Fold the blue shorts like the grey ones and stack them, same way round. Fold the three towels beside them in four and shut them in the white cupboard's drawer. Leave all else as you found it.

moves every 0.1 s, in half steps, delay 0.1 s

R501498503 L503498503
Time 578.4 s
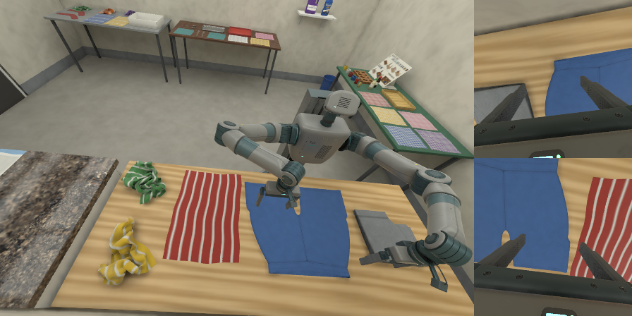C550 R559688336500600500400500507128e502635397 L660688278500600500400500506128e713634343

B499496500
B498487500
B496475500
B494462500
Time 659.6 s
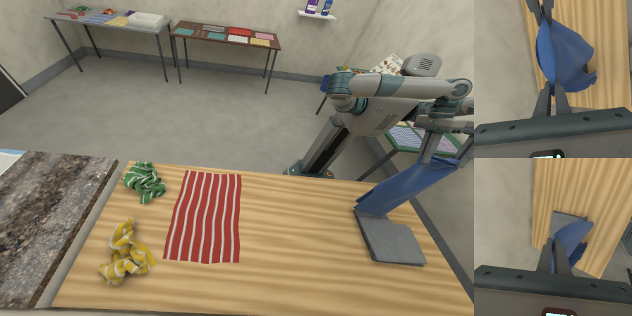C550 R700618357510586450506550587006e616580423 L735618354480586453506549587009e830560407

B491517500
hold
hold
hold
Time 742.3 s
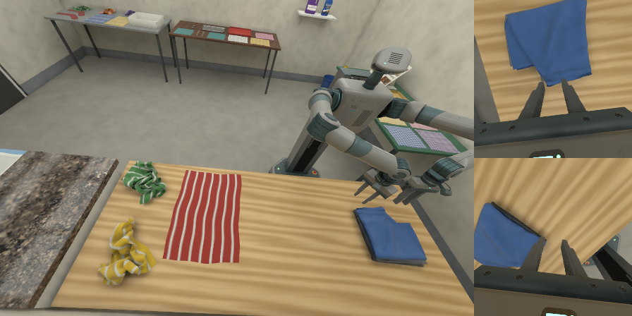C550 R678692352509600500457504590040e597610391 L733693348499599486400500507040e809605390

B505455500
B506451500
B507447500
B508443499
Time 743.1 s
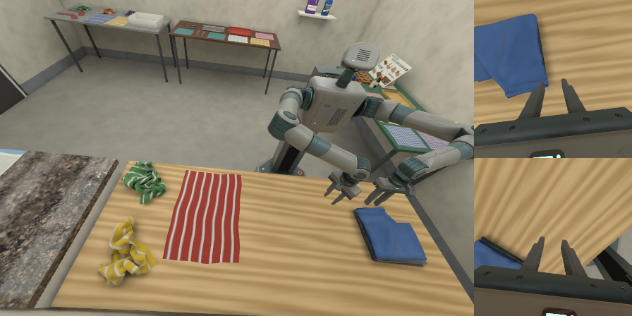C550 R633692349509600500457504590040e553610388 L688693345499599486400500507040e765605386

B509429499
B509427499
B510426499
B510425500
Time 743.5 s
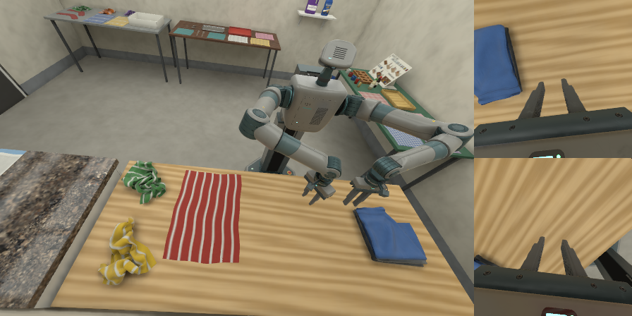C550 R603692347509600500457504590040e522609387 L658692343499599486400500507040e735605384

B510424500
B509424499
B509425499
B509426499
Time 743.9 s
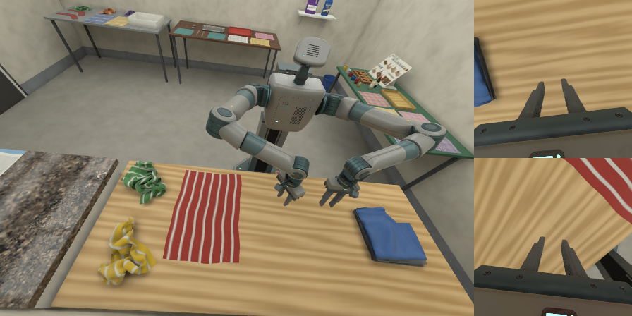C550 R570692345509600500457504590040e490610385 L625693341499599486400500507040e702605382

B509426500
B509428499
B509430499
B509433499
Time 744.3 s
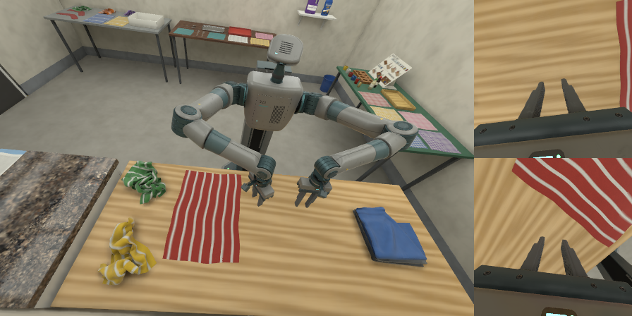C550 R538692344509600500457504590040e458610383 L593693339499599486400500508040e670605380

B508435500
B508438500
B507442500
B507446499
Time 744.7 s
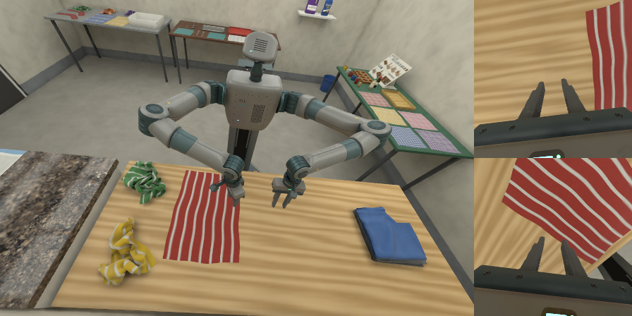C550 R510692342509600500458504590040e430610382 L565693338499599486400500508040e642605379

B506450499
B506454500
B505459500
B505463500
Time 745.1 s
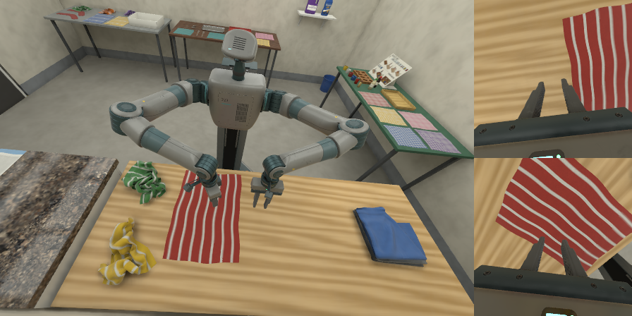C550 R488692341509600500458504591040e408610381 L543692337499599486400500508040e620605377

B504468500
B504474500
B503480499
B502485499
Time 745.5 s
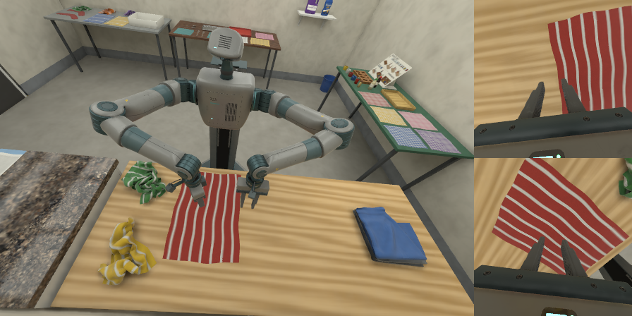C550 R474692340509600500458504591040e394610380 L528692336499599486400500508040e606605377

B501490500
hold
hold
hold
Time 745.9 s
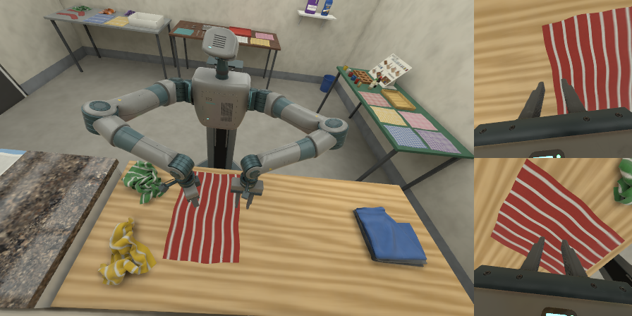C550 R469692340509600500458504591040e389610380 L524692336499599486400500508040e601605376

R494500492499494502500 L501500492
R483502482497486501497 L496502480500500500497
R469506467496474505500 L492506461
R460512453494466506500 L490512446503500499500
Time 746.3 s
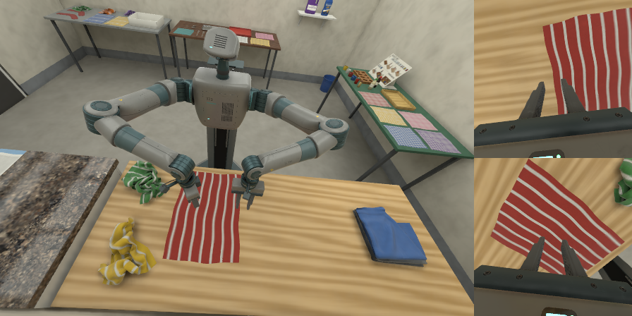C550 R469692339508600500455504589037e389610380 L524693334499599486400500508037e601606376

R455518443494458506500 L491518438
R455524439493456508500 L492524434
R453530436493456508500 L490528434502500501500
R456534435493456508497 L490532434500500500497e458530474
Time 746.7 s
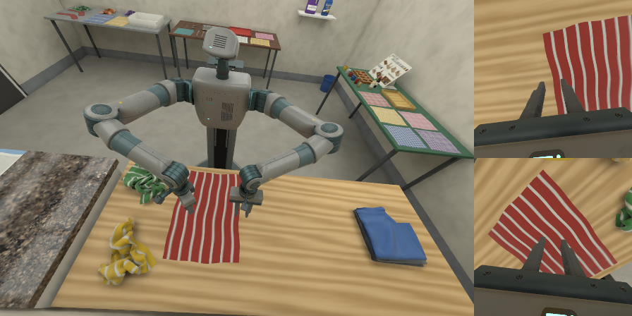C550 R462695331506600498438505578037e389613379 L523695325499599488400500508037e597609373

R456538435493456508500 L489538436500500500500e454534472
R457540433493456508500 L489540436500498500500e454534474
R457544433493456508500 L489544436e452540474
R459546432493456508500 L492546434e450546473
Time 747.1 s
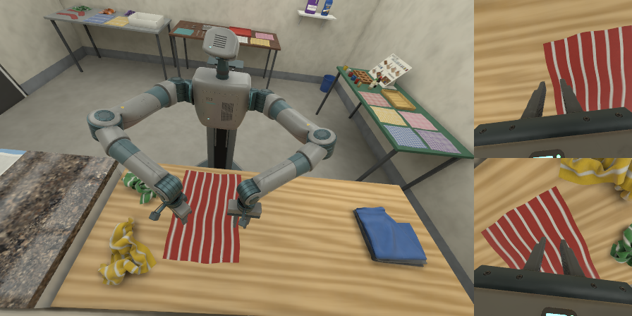C550 R456701320502600496421504561034e390618378 L521701315499599489400500508034e590614369

R460552430494456506500 L491552436500500500500e449550475
R462558429494456506500 L491556436e442554473
R463566427494456504500 L489566437502500501500e438560476
R463572427496456505500 L489572437
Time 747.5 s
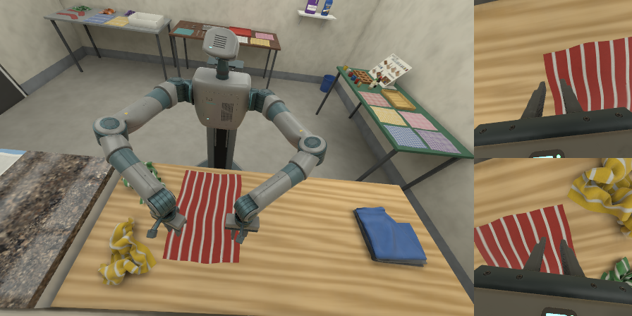C550 R449709309500600494408502540034e393624376 L520709304499600490400500507034e583620365

R465576432497458503500 L491574443
R472572438497462503500 L491572449
R476560450497470503500 L495560458
R483544463497476503500 L495546471
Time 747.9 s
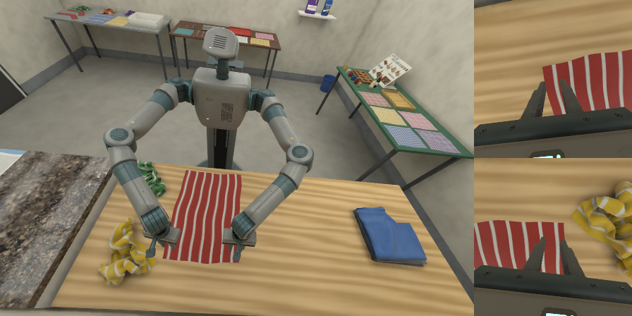C550 R444721297500600493402501518034e399634373 L518721294499600491400499507034e574630362

R490526480 L497526482
L498512493500500500500
R498504499
R499500502
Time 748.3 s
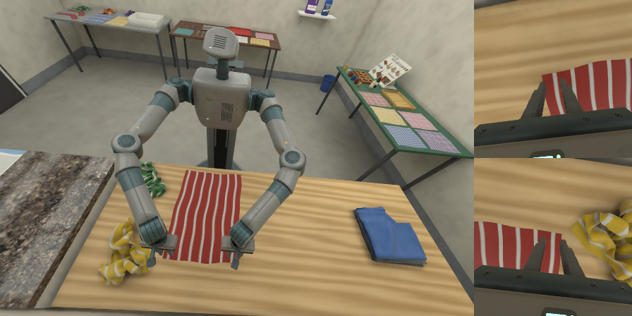C550 R442727292499600492400500508034e403639372 L518727290499600491400500507034e569635361

hold
hold
R501504503 L501504503
R501512503 L502512501
R501524503 L502524501
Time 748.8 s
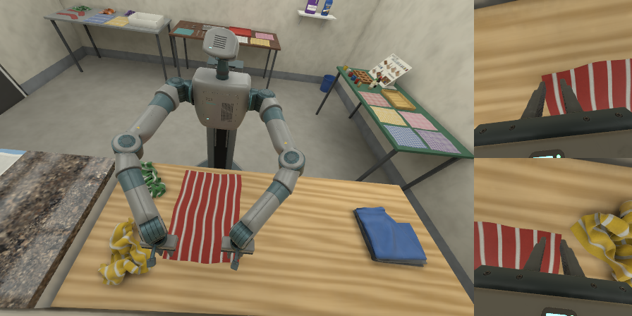C550 R442728292499600491400500508034e404639372 L517728290499600492400499507034e569636361

R501532503 L502532501
R501534503 L502534501499500497500
R503532503 L500532500
R503526505 L500526500
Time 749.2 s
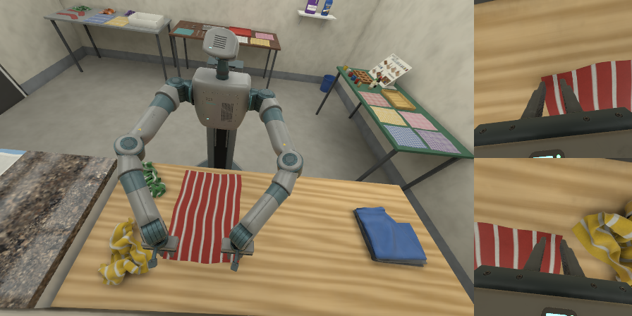C550 R442731292499600492400500508034e405642372 L518731290499600492400500507034e568639361

R503520505 L502518501e482518498
L502510501e484506499
Le489506501
hold
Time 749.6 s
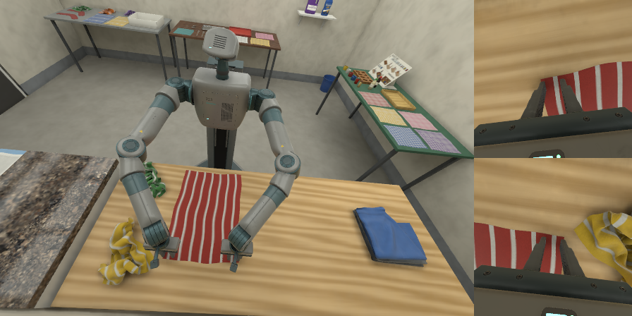C550 R442736292499600492400500508034e406645372 L518736289500600491400501507034e566641361

hold
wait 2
R499500502 L499500502
R499504502
R499506502 L499502502
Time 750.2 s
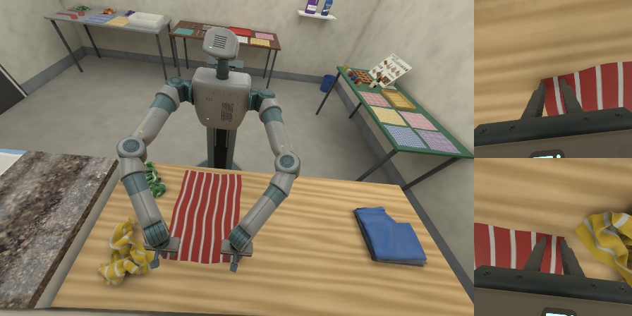C550 R442736292499600491400500508034e406645372 L518737289500600491400501507034e566641361

R499506502
R499506502
R499508502 L499504502
R499506502
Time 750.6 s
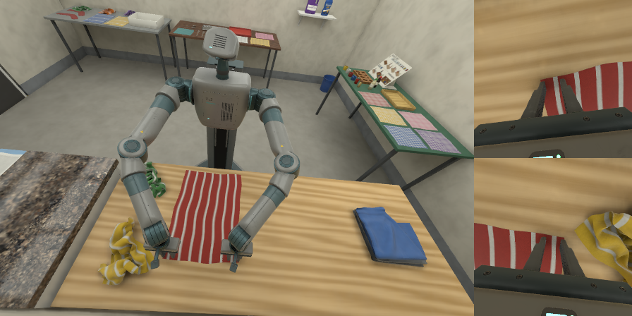C550 R442737292499600491400500508034e406645372 L518737289500600491400501507034e566641361

hold
hold
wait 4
R501504503498500499493 L499504504500500500492
R503504503 L497504503
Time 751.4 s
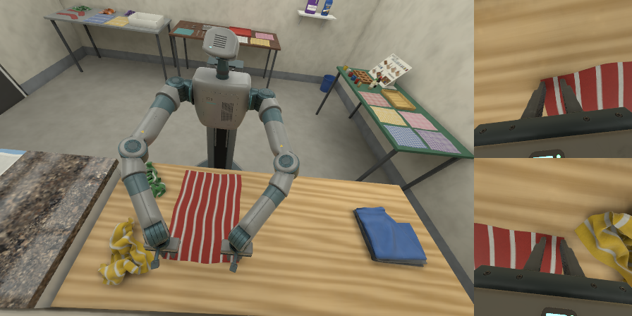C550 R442737292499600492400500508034e407646372 L518737289500600491400501507034e565642361

R506504502498500499490 L495504503500500500495
R508506502 L492504504
R510504503500500500493 L491504503500500500494
R511504504 L491504503
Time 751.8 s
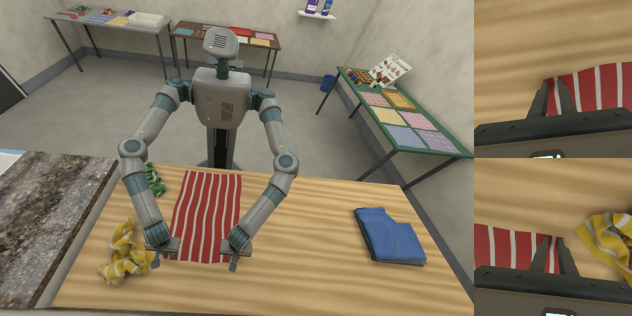C550 R443737292499600491400500508022e407645372 L517737289500600491400501507022e565642360

R511506504501500498494 L491504503499500502494
R511506504 L491504503
R511506504501500498497 L491504503499500502496
R512506502 L491504503500500500500
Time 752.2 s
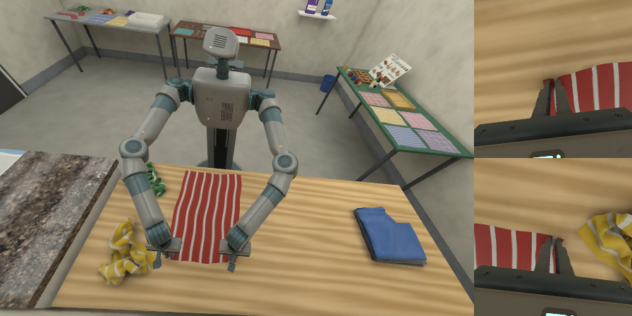C550 R444737292499600491400500508010e408646372 L516737289500600491400500508011e564642360

R510506501500500500495 L491504503500500500495
R508506502
R505506504
hold
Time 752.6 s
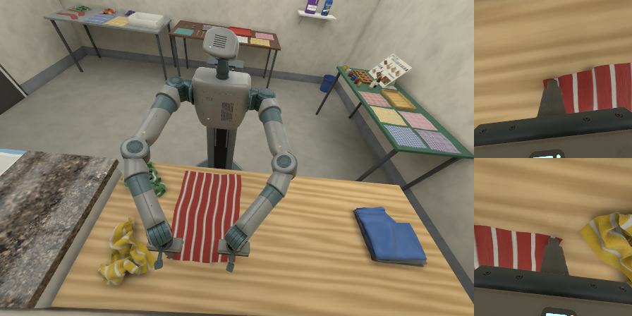C550 R445737292499600491400500508000e409646371 L515737289500600491400501507000e563642360

L497504503
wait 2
R503500503 L497500503
R503496503501498498510 L497496503500500500510
R503490503503498499506 L497490503502500501506
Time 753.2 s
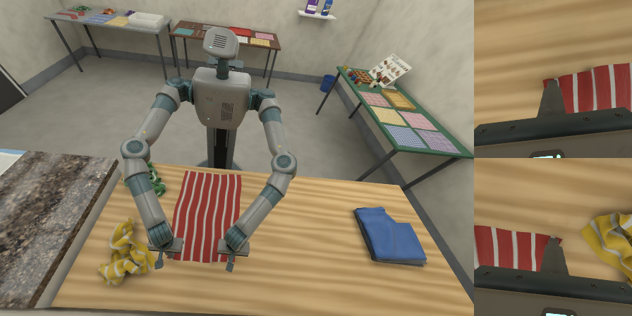C550 R446737292499600491400500508000e409646371 L514737289500600491400501507000e563642360

R503484503503498499507 L497486503502500501507
R503480503503500499500 L497482503504500501500
R505480504504500499539 L494482504504500501540
R509486505506500500500 L490486505506500500539
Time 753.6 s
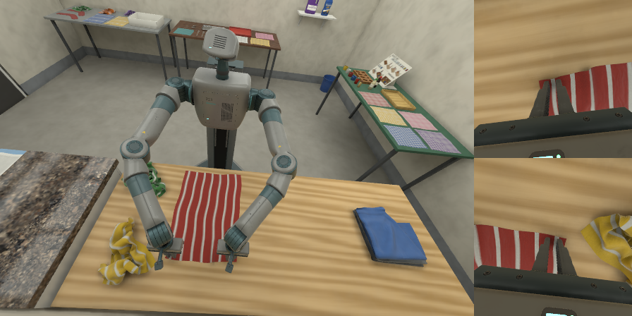C550 R446735292500600493400500507030e409645371 L514735289500600493400500507030e563641360

R511490506506500500500 L486490504506500500500
R509498505506500500500 L490498505
R504504506 L494504504
R503512505 L499510504
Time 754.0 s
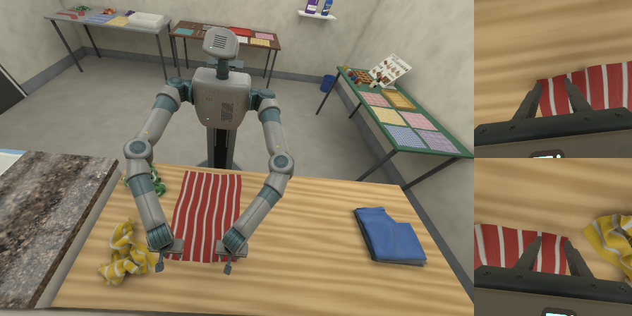C550 R448734292500600496400500507055e412645370 L512734290500600496400500508055e560642360

R501516504 L499514504
R499516504 L499514504
R499512504 L499512504
L501508503
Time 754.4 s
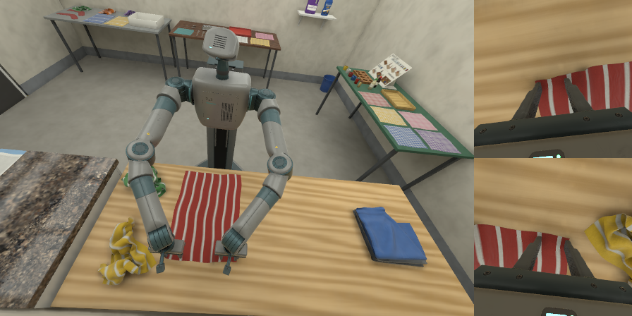C550 R448737292500600497400500507055e414647370 L512736290499600496400500508055e559643360

R501502503
L501502503
hold
hold
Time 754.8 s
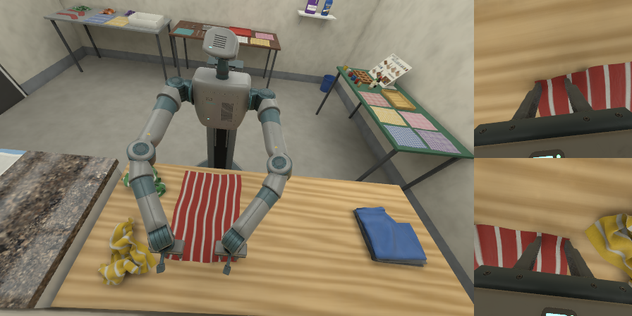C550 R448737292500600497400500507055e415647370 L512737290500600496400500508055e558644360

hold
R501502503
R501504503 L501504503
hold
hold
R501506503
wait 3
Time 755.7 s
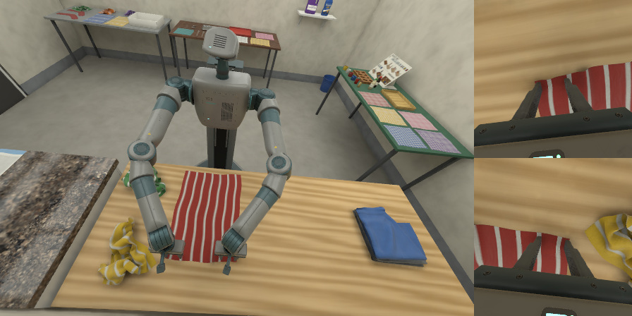C550 R448737292500600497400500507055e415647370 L512737290500600496400500507055e558644360

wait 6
L501504503501500498500
R501504503499500502500
hold
L501506503
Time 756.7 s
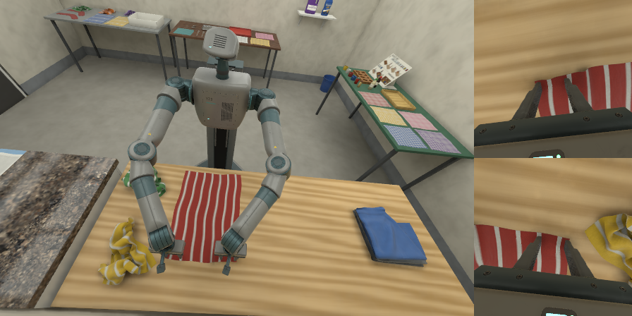C550 R448737292499600497400499507055e416648370 L512737290500600496400501507055e557644360

R501506503
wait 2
R499506504500500500493 L501504503500500500493
R501506503
R501506503500500500495 L499506502500500500492
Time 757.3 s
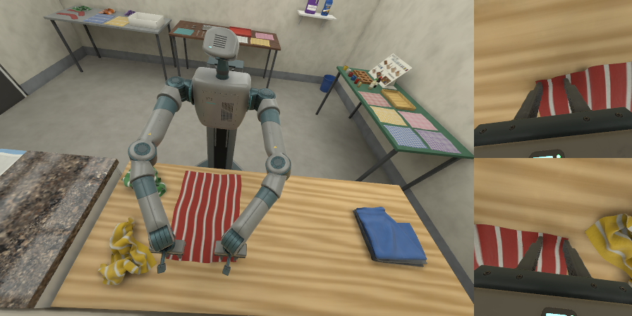C550 R448737292499600497400499507048e416648370 L512737290500600496400500508048e557644360

hold
R503506503500502500494 L497504503500500500495
hold
R503506503500500500495 L497506503500500500495
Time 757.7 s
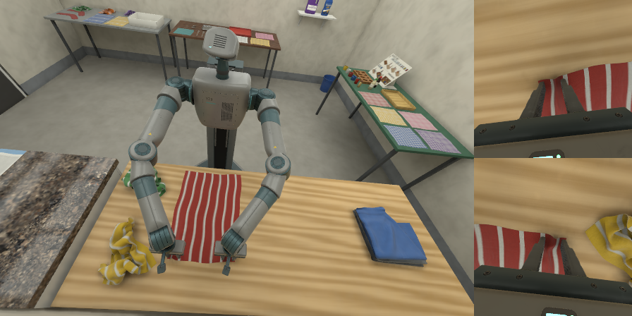C550 R448737292499600497400499507037e416648370 L511737290500600496400500507037e557644360

R505506504 L495506503
R503506503498500499494 L497504503500500500494
R505506504 L495504503
R503506503500500500494 L497504503500500500494
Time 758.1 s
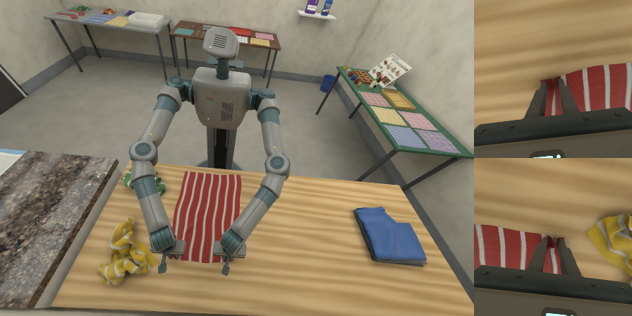C550 R449737292499600497400500507027e417648370 L511737290500600497400500508027e556645360

hold
R501506503500500500494 L499506504498500499494
hold
R501506504499500502494 L499506504501500498494
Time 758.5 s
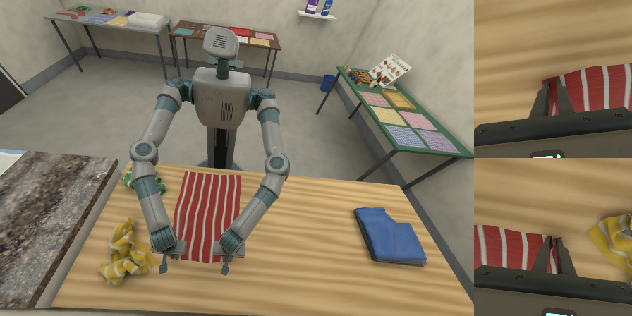C550 R450737292500600497400500507016e417648370 L510737290500600496400500507016e556645360

L499504504501500498500
R501508504499500502496 L499506504501500498494
hold
R499508504 L501510504
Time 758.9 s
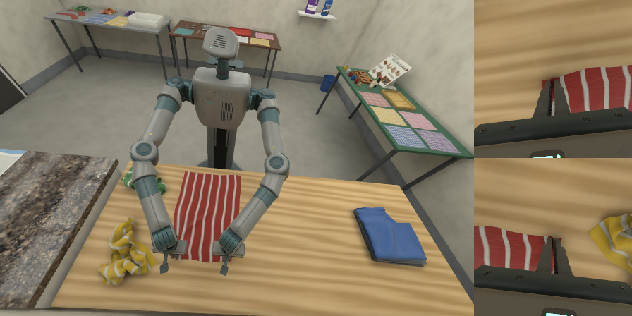C550 R450737292499600497400500507006e417648370 L509736290500600496400500507007e556644360

R499506504 L501508504
hold
R499508504 L501506504
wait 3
R499496504 L503498505500500500500
R498482506498500499500 L502488507498500499500
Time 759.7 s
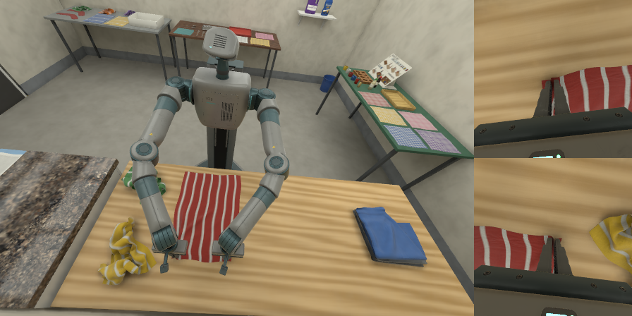C550 R451737292499600496400499507006e418648370 L509736290500600496400500507007e555644360

R497460510494500500500 L503470509496500501500
R496438513489500501495 L505452516491500501490
R495426522485500499500 L508434521485500501500
R493422527483500501500 L510426528481500500500
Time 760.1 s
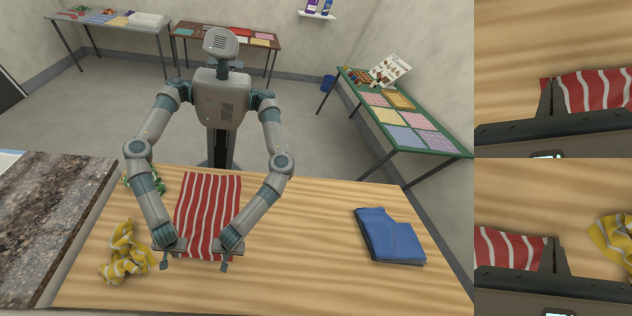C550 R451732293499600493400500507003e412644370 L509732291499600493400500507002e560641360

R491426533480500502500 L513426532479500500500e565436508
R491428535479500501500 L512428533479500500500e561436512
R492430537478500503500 L514430536479498500500e558436515
R493432540478500503500 L513432538477498499500e552442515
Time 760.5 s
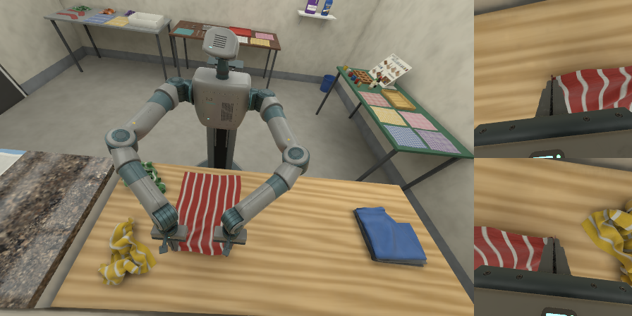C550 R451720297500598482400501507003e400634373 L509720295498598482400499508002e571631361

R495432542478500503500 L512432540477498499500e553442519
R496434545476500503500 L514434542475500500500
R495436547475500505500 L513436544475500500500
R495438549475500505500 L512438546475500500500
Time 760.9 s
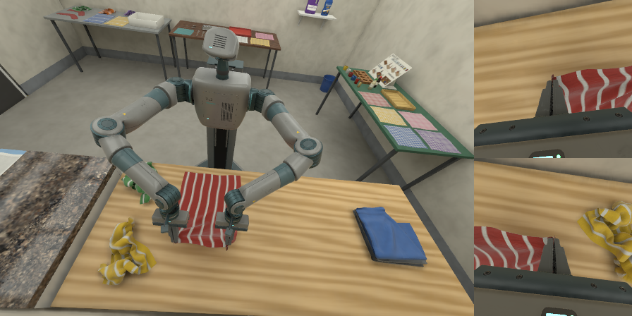C550 R451710303499595469400501507003e390625377 L510710301497595469400499508002e580621364

R494442544475502505500 L510444545477498499500
R495448542480502504500 L512450542480498498500
R493460535484502503500 L510460535482498498500
R493470527488500505500 L510470526486498498500
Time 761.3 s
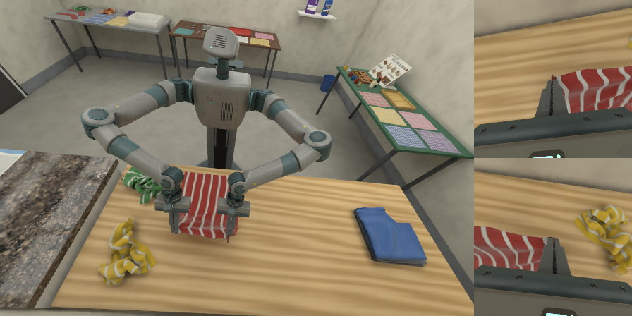C550 R452701310498590457400501507003e383619381 L510701308495590458400499508002e588614368

R493482516 Le504482506
R492490510495502503500 L510490508
hold
hold
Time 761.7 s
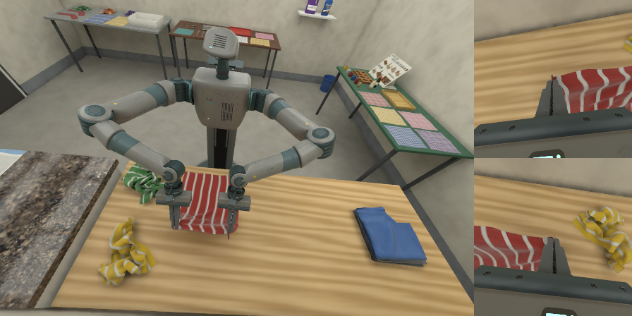C550 R452699313498588453400501506003e380616383 L510698311495588453400499508002e590611369

hold
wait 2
R495496503499500504500 L508496502
R497494503498500506500 L508494502497496495500
R496490505 L507492504495496496500
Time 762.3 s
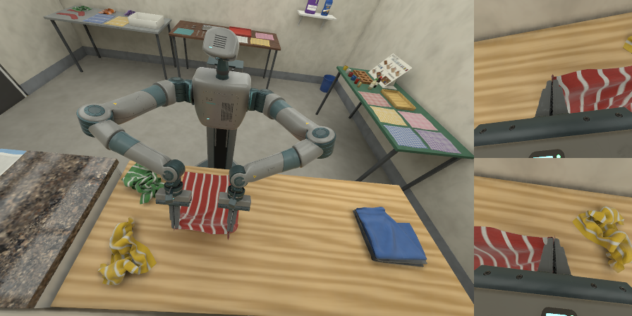C550 R452698313498588453400502507003e380616383 L510698311495588454400499508002e590611369

R498490506496502505500 L507492504
R498490506496502505500 L504492506495498496500
R498490506496502505500 L505490504495498496500
hold
